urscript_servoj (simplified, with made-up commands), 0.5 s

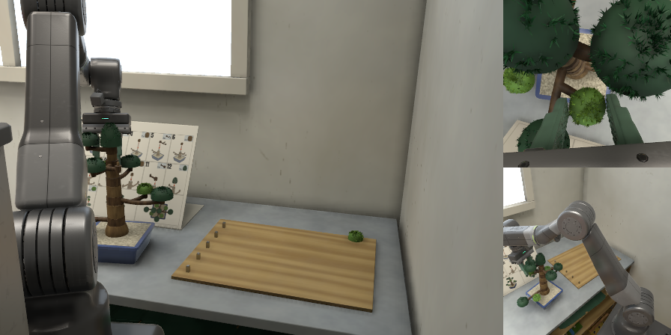R joints -18 47 59 3 93 7, 589 113 215, -32 -6 -94, -18 98 0, 39. Torso joints 465. Base. Camera -518 -308 555, 95 5 -29, 6 -100 2
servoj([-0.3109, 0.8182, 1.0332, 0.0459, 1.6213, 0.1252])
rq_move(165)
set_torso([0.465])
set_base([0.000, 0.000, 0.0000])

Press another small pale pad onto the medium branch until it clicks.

servoj([-0.3114, 0.8187, 1.0433, 0.0447, 1.6082, 0.1258])
rq_move(184)
set_torso([0.464])
set_base([0.000, 0.000, -0.0002])
